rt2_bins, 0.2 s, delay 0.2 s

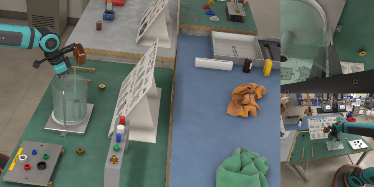R 476 100 891, 34 4 -94, -12 99 0, 7. Camera 334 -1427 1841, 24 80 -54, 97 -24 7

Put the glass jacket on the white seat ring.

0 128 128 126 131 128 128 214
